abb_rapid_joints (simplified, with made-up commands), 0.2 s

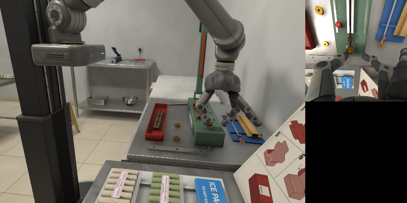R joints 12 53 -4 85 -9 50 -30, 664 -158 99, 0 0 -100, 100 -1 0, 38, tips 0 -34 176, 30 123 158, 0 28 178, -30 125 157. Torso joints 944. Base. Camera 499 -794 366, -10 94 -32, 99 11 3
MoveAbsJ [12.0,53.1,-3.7,84.7,-8.8,49.6,-29.7], v10, fine, tool0;
g_MoveTo 38.4;
Set_thumb [0.0,-33.9,176.3];
Set_index [30.3,123.5,157.9];
Set_middle [0.0,27.8,177.9];
Set_ring [-30.3,124.8,156.7];
Set_torso [943.5];
Set_base [0.0,0.0,0.0];

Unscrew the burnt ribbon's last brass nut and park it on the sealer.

MoveAbsJ [11.4,55.4,-3.8,80.0,-9.5,52.1,-29.8], v150, fine, tool0;
g_MoveTo 35.5;
Set_thumb [0.0,-30.6,175.8];
Set_index [30.3,124.1,157.5];
Set_middle [0.0,28.2,178.0];
Set_ring [-30.3,124.8,156.8];
Set_base [0.2,0.0,0.0];
